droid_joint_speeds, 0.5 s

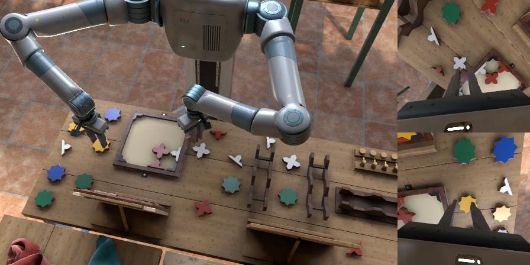R joints 96 66 -122 125 -103 67 -100, 452 -364 76, 0 1 -100, -31 -95 0, 42. L joints 87 19 -102 130 -100 82 -21, 397 27 129, 0 1 -100, 73 -68 0, 21. Torso joints 734. Base. Camera 1168 184 1429, -52 -10 -85, -17 98 -1

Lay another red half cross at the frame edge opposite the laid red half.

[0.01, 0.21, 0.03, -0.16, 0.07, 0.02, 0.32, 0.67, -0.01, -0.63, 0.01, -0.24, 0.05, 0.01, -0.42, 0.92, -0.001, 0.000, 0.000, 0.000]
